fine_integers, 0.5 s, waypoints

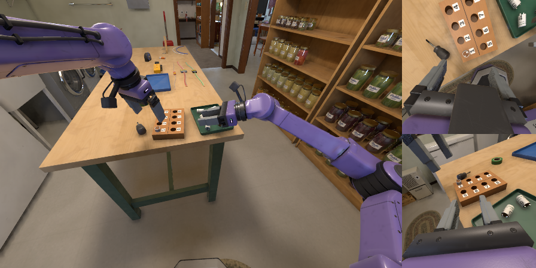R 573 -34 90, 24 91 -33, 97 -26 -1, 45. L 549 153 133, 23 -13 -96, -50 -87 0, 94. Camera 133 -4 411, 74 -3 -68, -5 -100 0
57280,-3394,8972,-16772,-12800,-11750,4531,54912,15255,13285,29456,-7849,4005,9391

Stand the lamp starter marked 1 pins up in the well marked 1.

57232,-3429,9046,-16914,-12754,-11659,4531,53915,15296,14685,29447,-7867,3904,9391
